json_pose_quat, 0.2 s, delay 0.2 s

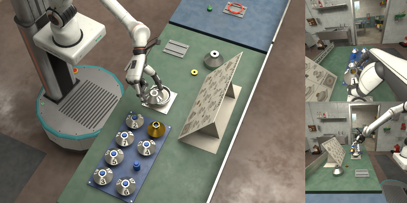R 721 -135 179, 64 -6 -77, -7 -100 2, 55, tips 22 14 177, 21 117 178, 9 64 89, -14 61 80, -31 59 73. Base. Camera 1323 -981 1671, -32 45 -83, 83 55 -2
{"arm": {"position": [0.721, -0.135, 0.179], "rotation": [0.022, 0.940, -0.031, 0.339], "gripper": 0.055, "thumb": [0.022, 0.014, 0.177], "index": [0.021, 0.117, 0.178], "middle": [0.009, 0.064, 0.089], "ring": [-0.014, 0.061, 0.080], "little": [-0.031, 0.059, 0.073]}, "base": [0.000, 0.000, 0.000]}

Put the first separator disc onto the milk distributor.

{"arm": {"position": [0.693, -0.051, 0.166], "rotation": [0.002, 0.942, 0.012, 0.336], "gripper": 0.040, "thumb": [0.022, 0.022, 0.177], "index": [0.022, 0.110, 0.178], "ring": [-0.014, 0.061, 0.079], "little": [-0.030, 0.059, 0.073]}}
